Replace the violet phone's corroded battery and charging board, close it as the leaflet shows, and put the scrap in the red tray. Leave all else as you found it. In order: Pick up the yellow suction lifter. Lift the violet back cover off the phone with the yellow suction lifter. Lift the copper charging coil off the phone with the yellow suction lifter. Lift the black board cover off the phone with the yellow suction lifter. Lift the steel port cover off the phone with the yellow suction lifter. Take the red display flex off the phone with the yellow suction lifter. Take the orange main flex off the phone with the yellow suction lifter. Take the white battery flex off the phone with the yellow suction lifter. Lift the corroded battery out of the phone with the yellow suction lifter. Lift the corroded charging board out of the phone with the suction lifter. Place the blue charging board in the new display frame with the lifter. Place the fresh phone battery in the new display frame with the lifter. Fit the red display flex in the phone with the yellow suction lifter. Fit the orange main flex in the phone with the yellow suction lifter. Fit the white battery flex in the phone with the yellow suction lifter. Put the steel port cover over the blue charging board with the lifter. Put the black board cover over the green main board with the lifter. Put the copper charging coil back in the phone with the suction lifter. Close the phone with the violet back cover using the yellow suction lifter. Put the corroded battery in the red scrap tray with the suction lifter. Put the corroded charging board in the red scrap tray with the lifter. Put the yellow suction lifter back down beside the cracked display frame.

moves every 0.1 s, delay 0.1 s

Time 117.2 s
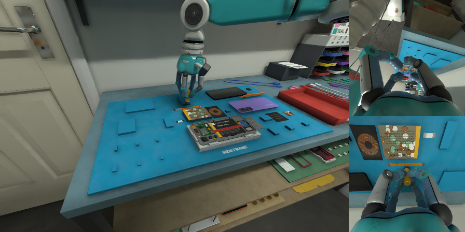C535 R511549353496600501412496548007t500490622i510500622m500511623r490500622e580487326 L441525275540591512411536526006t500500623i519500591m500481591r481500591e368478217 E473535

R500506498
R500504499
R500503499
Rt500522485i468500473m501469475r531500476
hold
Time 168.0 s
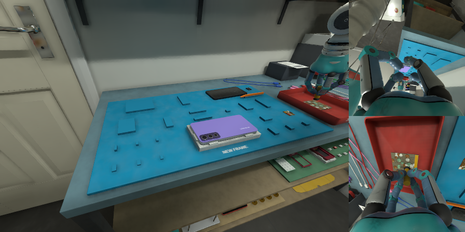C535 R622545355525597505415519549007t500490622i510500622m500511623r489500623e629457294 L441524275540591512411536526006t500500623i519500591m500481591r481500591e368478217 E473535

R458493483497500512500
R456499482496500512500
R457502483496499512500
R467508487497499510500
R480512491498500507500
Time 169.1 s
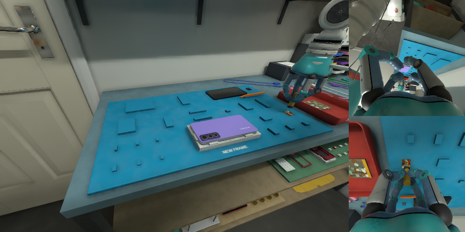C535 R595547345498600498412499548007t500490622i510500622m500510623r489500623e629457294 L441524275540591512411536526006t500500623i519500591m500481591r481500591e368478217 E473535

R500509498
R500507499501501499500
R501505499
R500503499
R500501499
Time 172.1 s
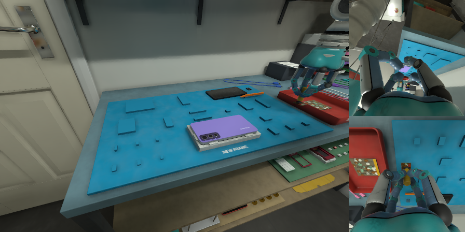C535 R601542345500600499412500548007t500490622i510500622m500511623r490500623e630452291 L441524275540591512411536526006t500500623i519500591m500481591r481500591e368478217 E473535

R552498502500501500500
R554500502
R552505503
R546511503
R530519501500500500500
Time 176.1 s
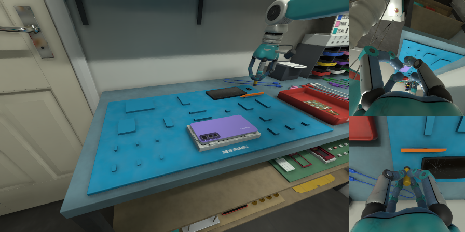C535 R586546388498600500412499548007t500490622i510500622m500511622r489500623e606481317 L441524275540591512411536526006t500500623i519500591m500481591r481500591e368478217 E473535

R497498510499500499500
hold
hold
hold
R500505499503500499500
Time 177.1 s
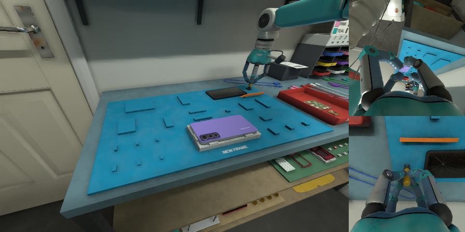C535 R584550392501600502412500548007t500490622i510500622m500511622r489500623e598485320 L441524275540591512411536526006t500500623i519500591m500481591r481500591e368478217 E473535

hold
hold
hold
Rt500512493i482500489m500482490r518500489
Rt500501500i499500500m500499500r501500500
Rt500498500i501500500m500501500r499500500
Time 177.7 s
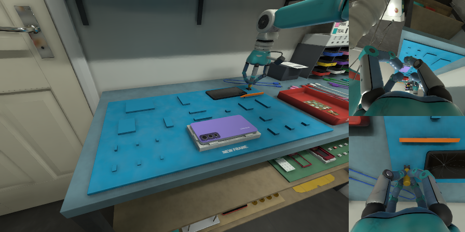C535 R584551392501600503412500548008t500490622i510500622m500511623r489500623e598485320 L441524275540591512411536526006t500500623i519500591m500481591r481500591e368478217 E473535

Rt500497500i502500500m500502500r497500500
Rt500497499i503500499m500503499r497500499
Rt500492500i508500500m500508500r491500500
Rt500486500i515500500m500514500r486500500
Rt500489501i512500501
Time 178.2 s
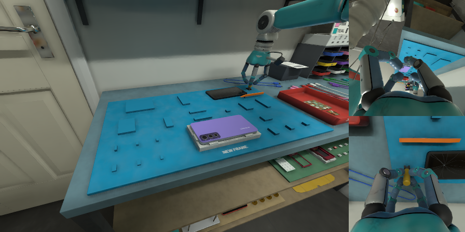C535 R584552392501600502412500548016t500485622i514500622m500515623r485500623e598485320 L441524275540591512411536526006t500500623i519500591m500481591r481500591e368478217 E473535

Rm500508500r492500500
Rt500498500
Rr499500500
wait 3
R500491500
R500483501499500501500
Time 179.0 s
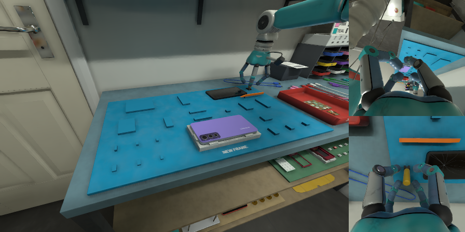C535 R584552392501600502412500548039t500474623i526500623m500526623r473500623e598485320 L441524275540591512411536526006t500500623i519500591m500481591r481500591e368478217 E473535

R500479501
R501479498499500501500
R505486485
R509494470499500500500
R511492459e543484474
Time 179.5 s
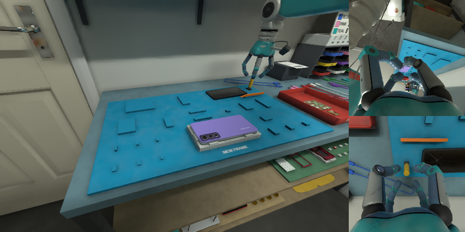C535 R585543389500600501412499548039t500474623i526500623m500526623r473500623e602481319 L441524275540591512411536526006t500500623i519500591m500481591r481500591e368478217 E473535

R510484455e543474470
R508476453e537468471
R506470455
R505468457499500501500
R504470461
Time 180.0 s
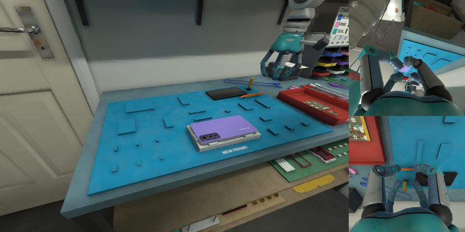C535 R589535366501600501412500548039t500474623i526500623m500526623r473500623e623467303 L441525275540591512411536526006t500500623i519500591m500481591r481500591e368478217 E473535

R503477471
R502485482
R501492492
hold
hold
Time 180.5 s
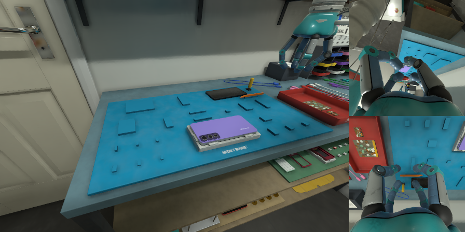C535 R590525352500600500412500548039t500474623i526500623m500526623r473500623e629454294 L441525275540591512411536526006t500500623i519500591m500481591r481500591e368478217 E473535

hold
hold
hold
hold
hold
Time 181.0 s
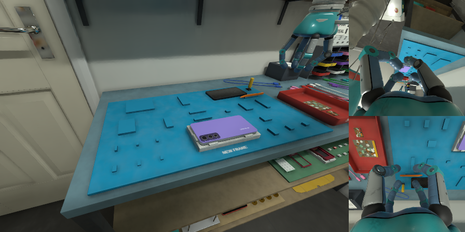C535 R590525352500600500412500548039t500474623i526500623m500526623r473500623e629454294 L441525275540591512411536526006t500500623i519500591m500481591r481500591e368478217 E473535

hold
hold
hold
hold
hold
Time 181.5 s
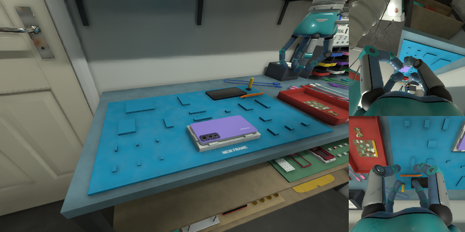C535 R590525352500600500412500548039t500474623i526500623m500526623r473500623e629454294 L441525275540591512411536526006t500500623i519500591m500481591r481500591e368478217 E473535

done
